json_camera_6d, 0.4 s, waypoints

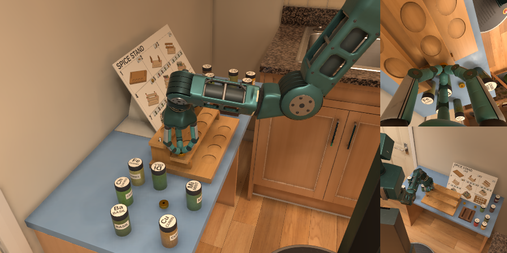R -27 61 938, 2 82 57, 18 55 -81, 6, tips 0 -12 152, 9 5 152, -10 6 152. Base. Camera 680, -3 -82 -57
{"arm": {"position": [-0.027, 0.061, 0.938], "rotation": [0.984, -0.116, 0.136, 0.177, 0.555, -0.813], "gripper": 0.006, "thumb": [0.000, -0.012, 0.152], "index": [0.009, 0.005, 0.152], "middle": [-0.010, 0.006, 0.152]}, "base": [0.000, 0.000, 0.000]}

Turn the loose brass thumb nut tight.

{"arm": {"position": [-0.026, 0.061, 0.938], "rotation": [0.965, 0.123, -0.230, -0.259, 0.564, -0.784], "gripper": 0.010, "thumb": [0.000, -0.012, 0.152], "index": [0.012, 0.007, 0.155], "middle": [-0.012, 0.007, 0.154]}, "base": [0.000, 0.000, 0.000]}
